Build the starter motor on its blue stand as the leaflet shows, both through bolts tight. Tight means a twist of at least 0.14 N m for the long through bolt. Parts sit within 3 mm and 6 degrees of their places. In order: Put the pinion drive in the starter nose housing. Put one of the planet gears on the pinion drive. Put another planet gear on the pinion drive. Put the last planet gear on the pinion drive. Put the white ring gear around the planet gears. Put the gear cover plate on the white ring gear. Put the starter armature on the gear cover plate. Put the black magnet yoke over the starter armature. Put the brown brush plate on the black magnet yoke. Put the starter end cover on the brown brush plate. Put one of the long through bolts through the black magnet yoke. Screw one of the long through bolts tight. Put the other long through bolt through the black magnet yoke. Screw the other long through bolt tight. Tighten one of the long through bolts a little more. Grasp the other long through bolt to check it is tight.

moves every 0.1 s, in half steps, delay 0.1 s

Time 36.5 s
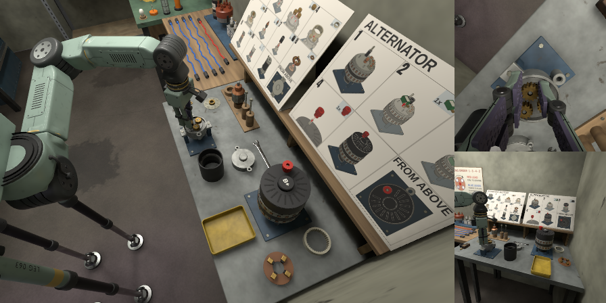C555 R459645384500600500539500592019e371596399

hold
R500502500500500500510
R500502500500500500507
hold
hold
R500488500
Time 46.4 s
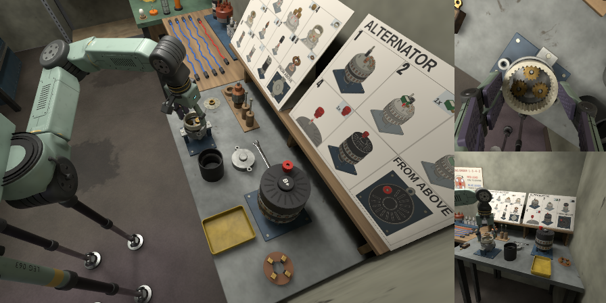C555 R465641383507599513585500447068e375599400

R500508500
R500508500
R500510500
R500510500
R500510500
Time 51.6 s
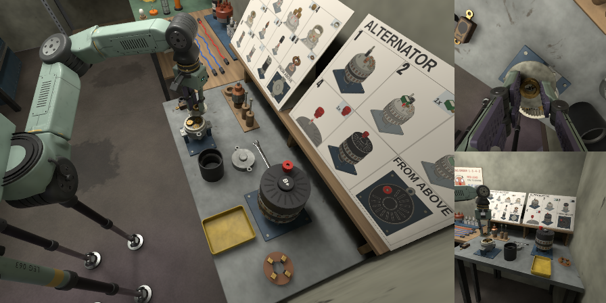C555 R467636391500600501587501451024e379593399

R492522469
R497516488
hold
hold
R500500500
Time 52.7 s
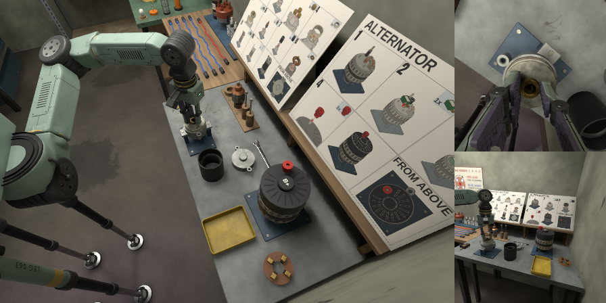C555 R465642383499600500587501452024e378595400

hold
R500502500500500500510
R500502500500500500508
hold
hold
R505490504502502499500
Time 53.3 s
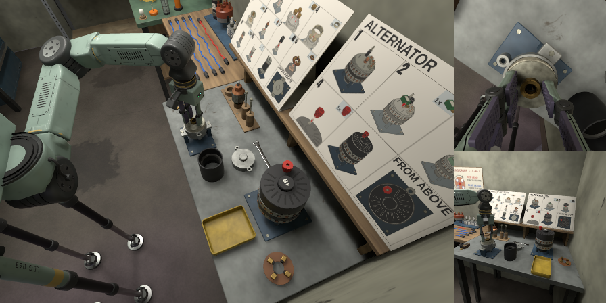C555 R465642383499600500587501452032e378595400

R509470511503506498500
R519460521508512494500
R530468538517518489500
R542482549520524487533
R544490552522526486500
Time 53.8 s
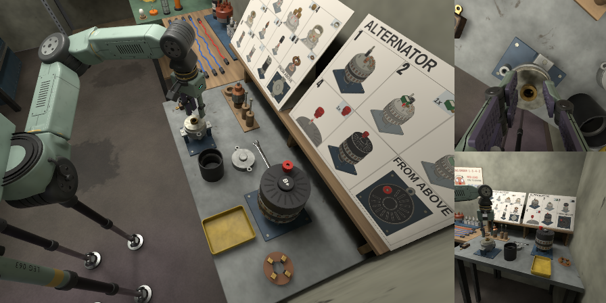C555 R469635387504600507583500444032e379593399

R544496552521526484500
R544500552521526481500
R544504552518526481500
R544506552517526479500
R544508552516526477500
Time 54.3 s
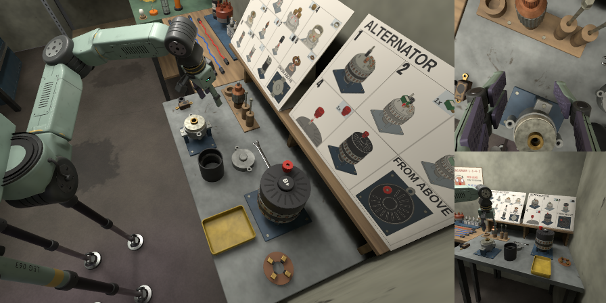C555 R481634401522595521568501426065e380596400

R543510551516526477500
R542514549514524478500
R541516547514522478500
R534520540511520481500
R523522528507514486500
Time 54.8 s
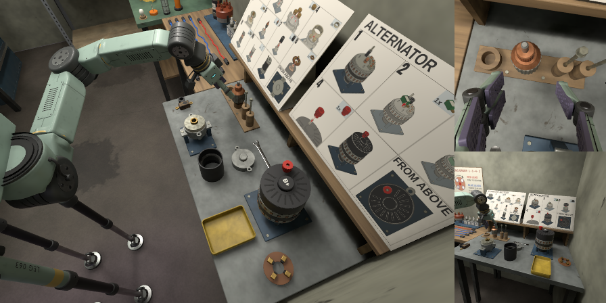C555 R492637414544586526550501413065e377606402

R513518516503508491500
R506510506
hold
hold
hold
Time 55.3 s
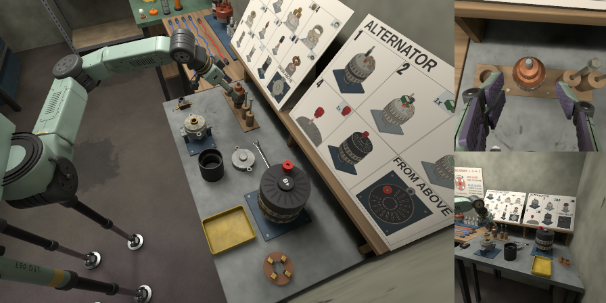C555 R495641418552582525543500410065e375611402

R514512507
R527526516500498500500
R534540518500496500500
R530544516
R521542510
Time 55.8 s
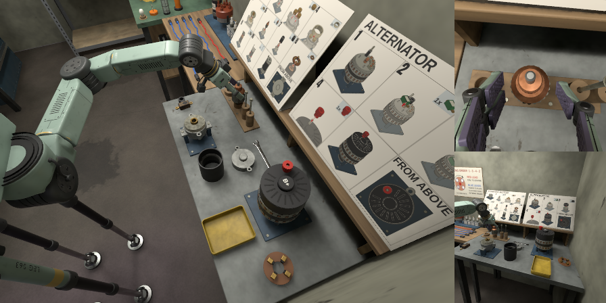C555 R501647421551582526545500411065e380613403

R511534505502500499472
R504520502
R500506500500504500500
hold
hold
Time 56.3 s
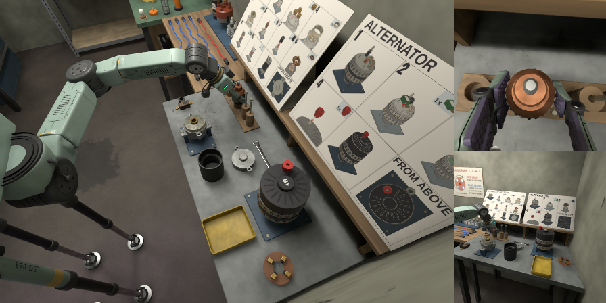C555 R503653422552582525543500410051e382617403

hold
R500476500
R499452498
R496424493
R487408487502498499500
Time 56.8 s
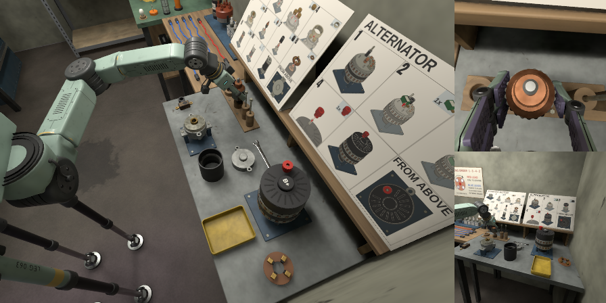C555 R503647422552582525543500410051e382614403

R471408471502494499500e482458495
R455420453500490500500e470464494
R443438439499488498500e458466492
R434452433500488500500e449462488
R427468426500488500500e448470487
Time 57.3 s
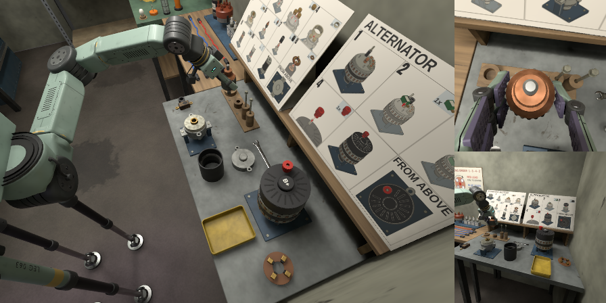C555 R492628411550581529550500413051e377604401

R429478425500486500500
R429490425498486501500
R427498426498486501500
R430506431498488501500
R438512438500488500500
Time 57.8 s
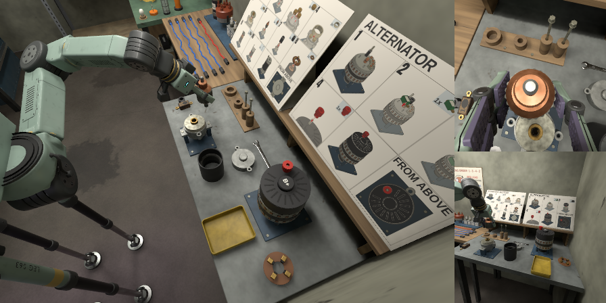C555 R473625391546581535560500420051e363597398

R455516453500490500500
R470518469
R486510486
hold
hold
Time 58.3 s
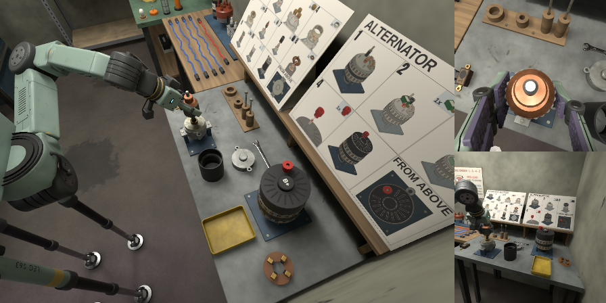C555 R465629382544581538564500423051e356597395

hold
R500498500
R500502500
R500506500499498498500
R499506498
R499506498500500500500
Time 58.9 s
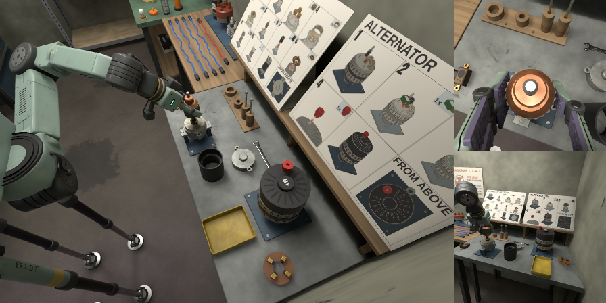C555 R465630383544582537565500424051e357597396

R499506498
R499508498
R499506498
R499506498
R497506499
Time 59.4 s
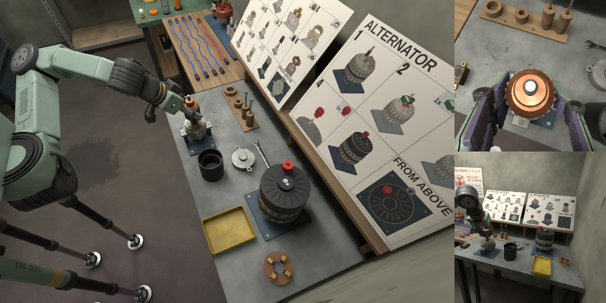C555 R465633382544582537565500424051e356598396

R497506499
R500508500
R500514500
R500498500500500500500
hold
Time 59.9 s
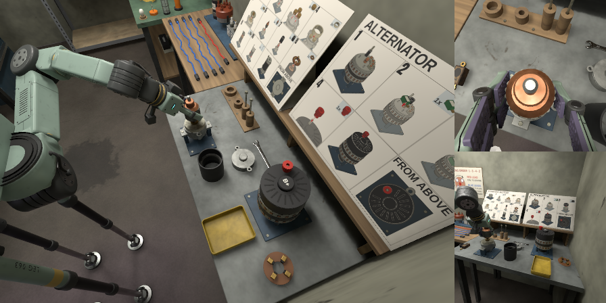C555 R465633382545581538565500424051e356599396

R500498500
hold
R500498500500500500500
hold
R498496501
R498488501
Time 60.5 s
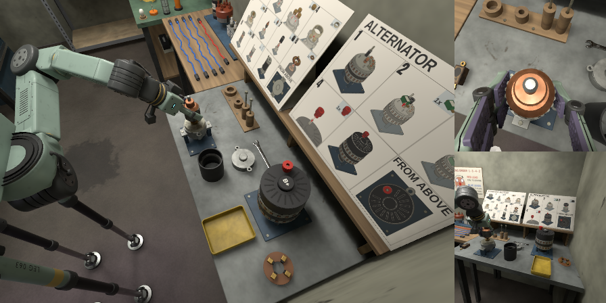C555 R465633382545581537565500424051e356599396

R499480498500500500500
R499480498
R499490498500500500500
hold
hold
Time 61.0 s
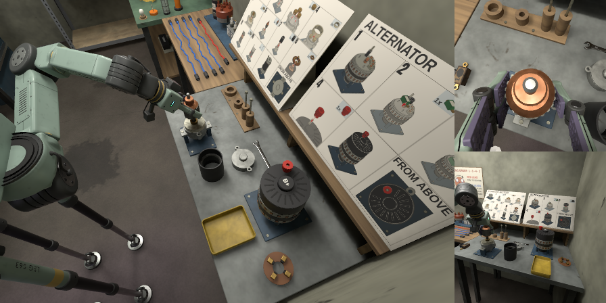C555 R465631383544582537565500424051e356598396

hold
R499500498
R499504498
R499506498
R499506498
R499506498
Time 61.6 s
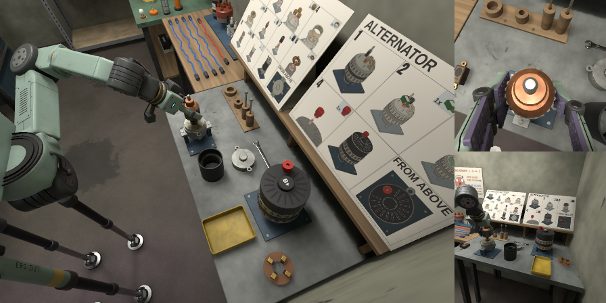C555 R465633382544582537565500424051e356598396

R499506498
R497506499501500502500
R499510498
R499516498
R500496500498500501500
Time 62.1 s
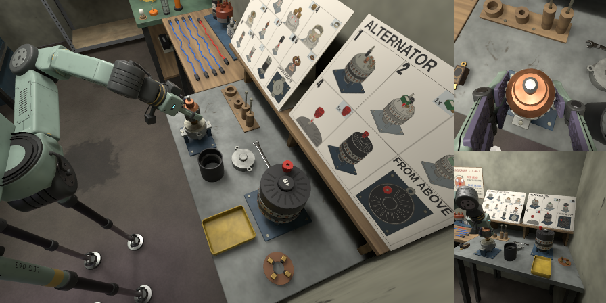C555 R465634382545581538565500424051e356598396

hold
hold
hold
hold
hold
R499488498
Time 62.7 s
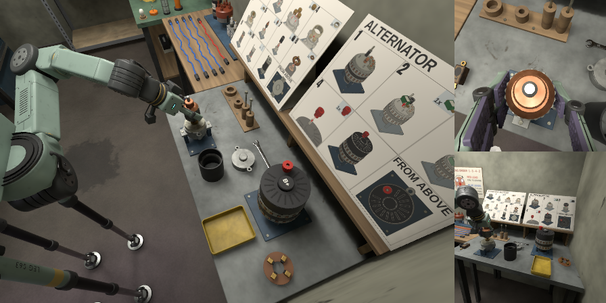C555 R465633382544582537565500424051e356598396

R499480498
R499482498
R499490498
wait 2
R500498500
R501502502
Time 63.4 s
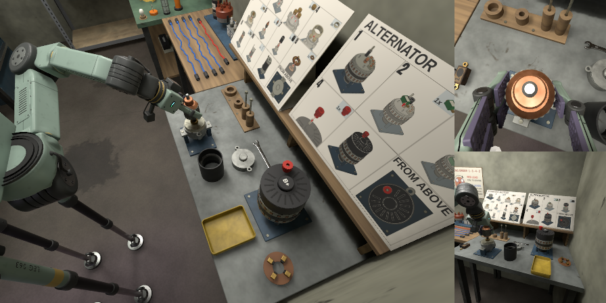C555 R465631382544582538565500424051e356597396

R501504502501500502500
R500504500
R499506498
R499506498
R497506499
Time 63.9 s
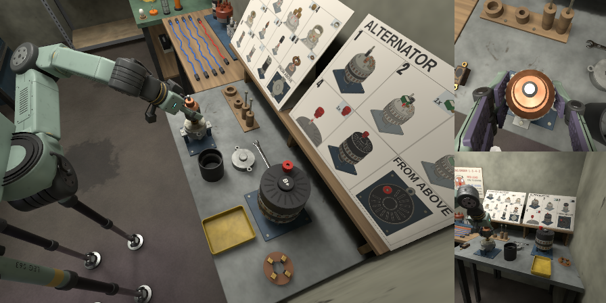C555 R465633383543582538565501424051e357597396

R497506499
R499506498
R499504498
R499502498
hold
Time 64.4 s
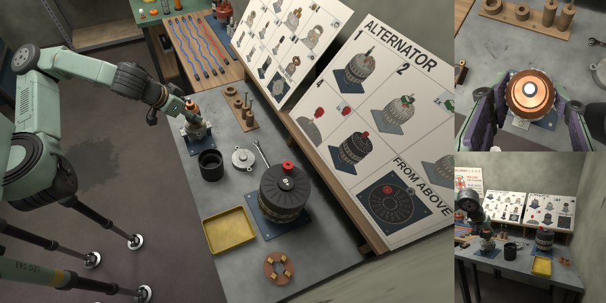C555 R465636383543582538565501424051e357598396

hold
hold
R500500500499500498510
R500500500499500498508
R500500500500500500500
hold
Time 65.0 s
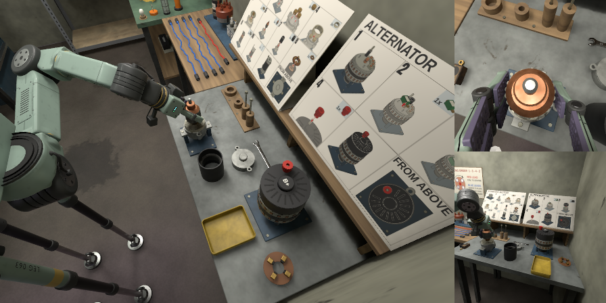C555 R465636383544582538565500424054e356599396

R500488500
R499462498
R501434497
R503412493
R506408477498502501533
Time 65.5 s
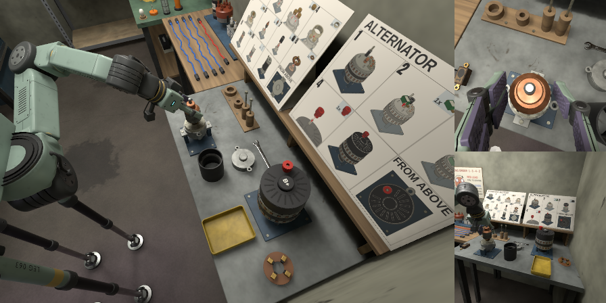C555 R465628382544582538565501424059e357595395

R511416455
R515450432498504504500
R520500417496506505500
R522540414496506505500e563480504
R520562417496504505500e577512519
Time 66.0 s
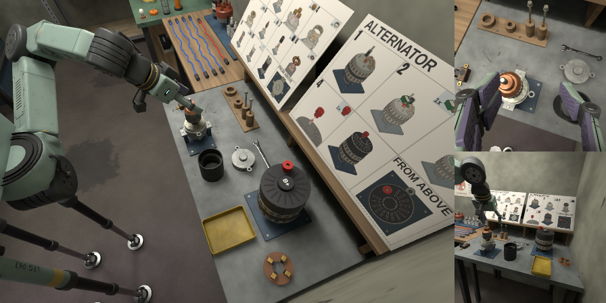C555 R468613369543583535563501422078e367583393

R517572424496504505500e580520519
R516578430495504503500e572512510
R514580438497504502500
R512576446497504502500e560510504
R509568456e563532509
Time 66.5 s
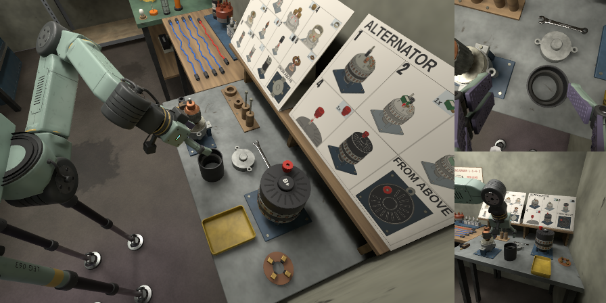C555 R473632349541586531560501420092e386584396

R505550471498502501500e549544513
R502532484498502501500
hold
hold
hold
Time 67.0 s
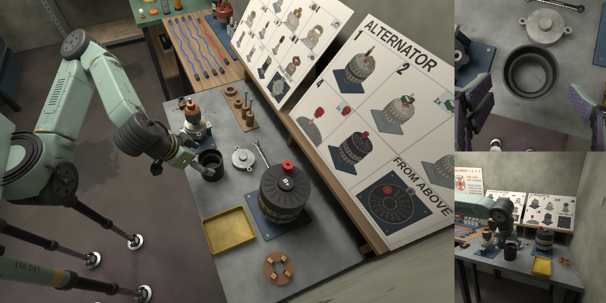C555 R474644342540587530559500419092e397590398

R513512508
R524524518500498500500
R528534520
R525538519500498500500
R518536512500498500500
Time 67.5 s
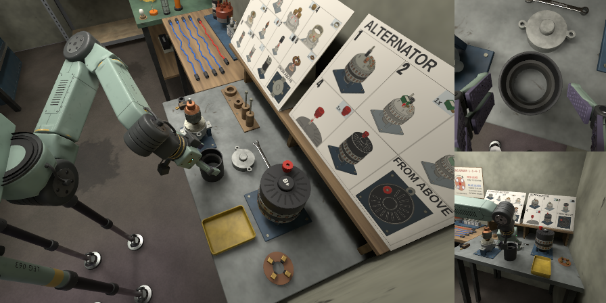C555 R478648345540587530559500419092e398592398

R509530506500498500471
R504518502500502500500
R500506500500504500500
R498500501499504498500
hold
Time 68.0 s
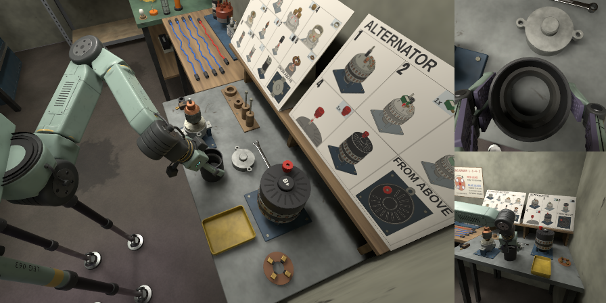C555 R481654347540587530559501419078e399595399

hold
R500472500
R499442503500500500500
R497410509
R493390514502498499500e474466493
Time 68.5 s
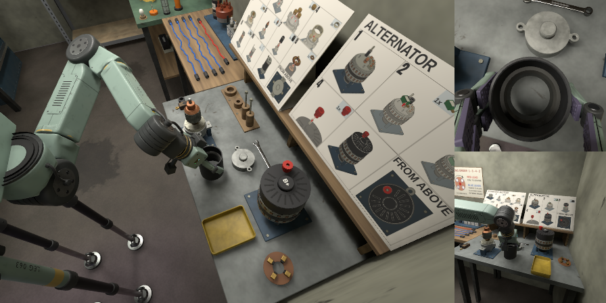C555 R480649347540587529558500419077e397593399

R489384524
R486390533502496499500
R484396544
R479400552502496499500
R476408562500494500500
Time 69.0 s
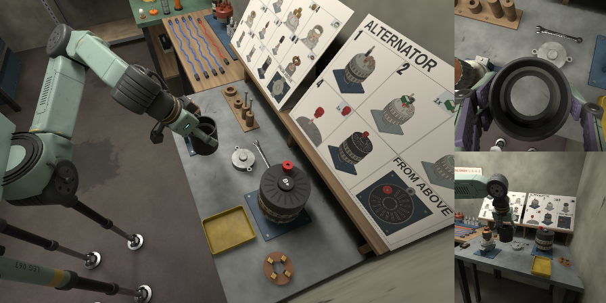C555 R477622354539587530560500420077e388586397

R472416569500494500500
R466424580502494499500
R464442586502492499500
R466484580502492499500
R472526569500494500500e441528501
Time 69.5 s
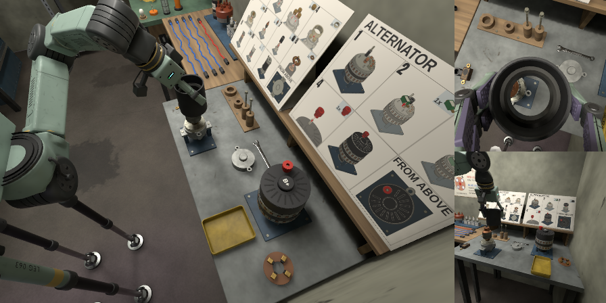C555 R470602373538587532564500423077e375585396

R482564541e445520496
R493580514e461522499
R499570498
R499548496
R499520498
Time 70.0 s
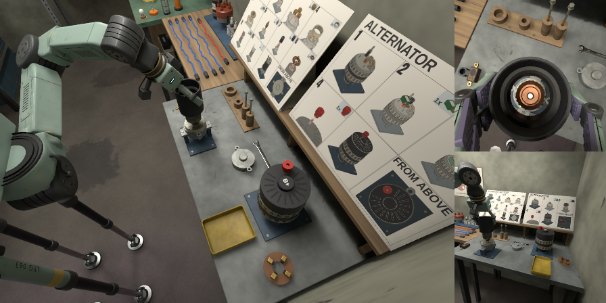C555 R466618383537587533566501425077e364593396

R497502499
hold
hold
R499510498
R499524498502500499500
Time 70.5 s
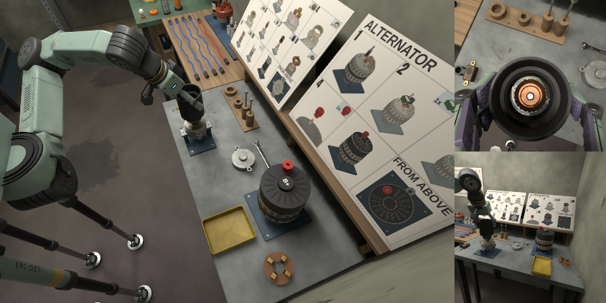C555 R466621383537587533566500425077e363594397

R499532498
R497530499
R496528498
R499524498
R499512498
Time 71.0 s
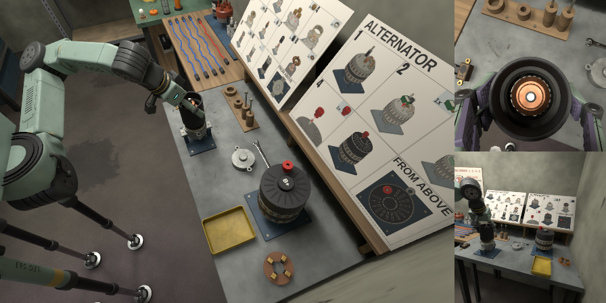C555 R465629383537587533566501425077e362598398

hold
hold
hold
R499496498
R499500498501500502500
R499504498
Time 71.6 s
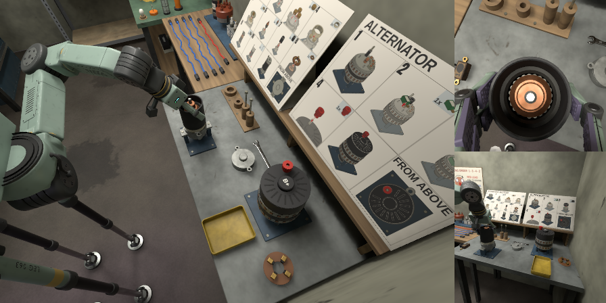C555 R465631383537587533566501425077e362599398

R500504500
R497504499
R497504499
R497506499
R499506498
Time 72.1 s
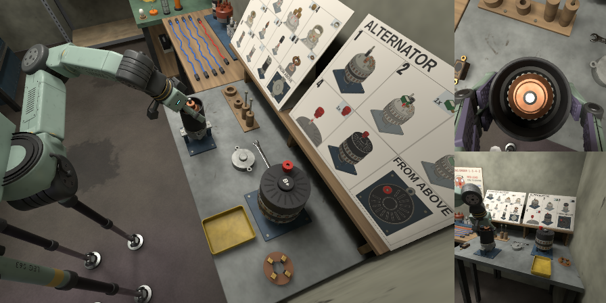C555 R465634383537587533566501425077e362600398

R499504498
R499500498
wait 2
R499496498
hold
R500496500
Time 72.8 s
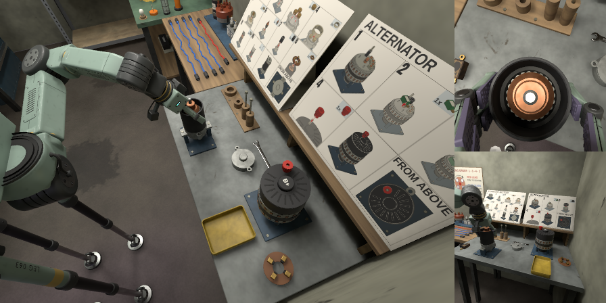C555 R465635383537587533566501425077e361601398

hold
R499496498
hold
hold
hold
R500500500500500500514
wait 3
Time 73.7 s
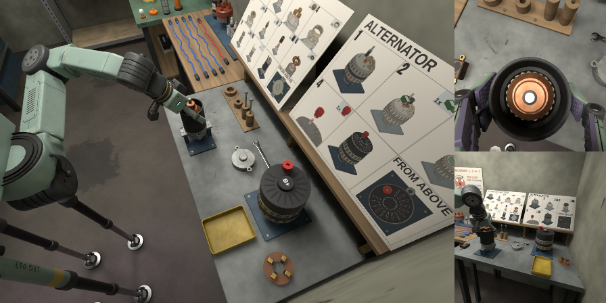C555 R465635383537587533566501425083e362600398

hold
hold
R500494500
R500472500
R502446499
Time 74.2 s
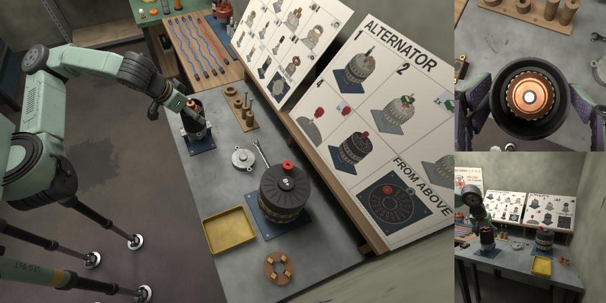C555 R465634383537587533566501425092e362600398

R508422487498498501500
R517410472497498502496
R529418450494498506500
R540434430494498509500
R549452417494496509500
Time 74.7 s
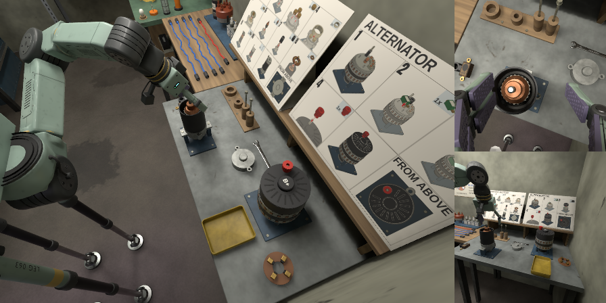C555 R470613375534589531567501426088e370588396

R551470411491496508500
R552484405491496508500e602456476
R552494405491496508500e614484480
R554502407491496508500e613490475
R554508404489496509500e609492469
